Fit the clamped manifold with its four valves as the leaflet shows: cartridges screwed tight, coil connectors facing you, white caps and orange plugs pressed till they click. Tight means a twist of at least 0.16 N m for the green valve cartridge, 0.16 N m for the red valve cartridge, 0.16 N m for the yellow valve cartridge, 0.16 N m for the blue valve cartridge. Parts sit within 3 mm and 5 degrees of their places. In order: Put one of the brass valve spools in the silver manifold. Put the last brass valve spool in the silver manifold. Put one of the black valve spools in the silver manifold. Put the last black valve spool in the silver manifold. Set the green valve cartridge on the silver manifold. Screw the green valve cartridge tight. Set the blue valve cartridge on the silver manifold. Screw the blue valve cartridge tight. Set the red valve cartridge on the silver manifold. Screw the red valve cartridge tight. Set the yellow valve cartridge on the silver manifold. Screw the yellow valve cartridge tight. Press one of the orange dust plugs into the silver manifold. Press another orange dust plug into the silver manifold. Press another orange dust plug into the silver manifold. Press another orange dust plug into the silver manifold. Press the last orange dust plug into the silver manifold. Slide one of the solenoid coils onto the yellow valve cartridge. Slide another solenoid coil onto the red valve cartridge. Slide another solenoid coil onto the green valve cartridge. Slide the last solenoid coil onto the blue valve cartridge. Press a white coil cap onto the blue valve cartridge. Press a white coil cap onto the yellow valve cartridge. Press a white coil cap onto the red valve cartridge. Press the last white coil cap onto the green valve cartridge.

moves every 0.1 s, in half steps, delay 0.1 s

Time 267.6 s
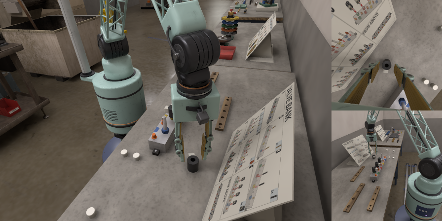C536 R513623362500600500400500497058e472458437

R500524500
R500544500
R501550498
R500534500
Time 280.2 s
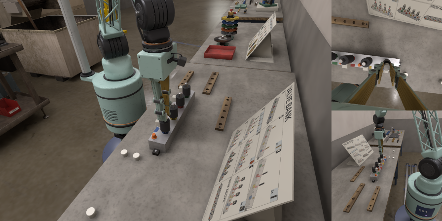C536 R490608398500600500459500409024e454435468

R502514501
R502512501
hold
R502506501
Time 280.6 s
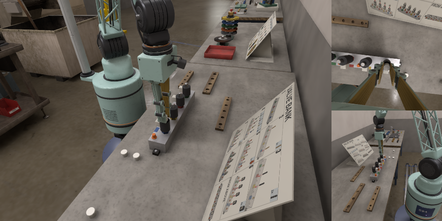C536 R490609398500600500459500409024e454436466

R502498501
hold
hold
R500500500
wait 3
R500500500500500500520
hold
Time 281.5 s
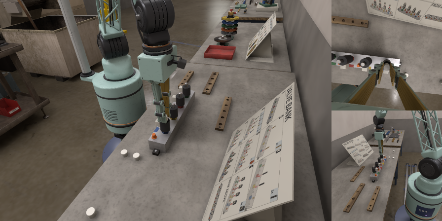C536 R490609398500600500459500409024e454436467

hold
hold
hold
hold
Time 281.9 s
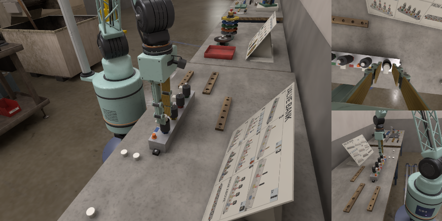C536 R490609398500600500459500409044e454436467

R500498500
R500480500
R499456497
R478450470
R452466433
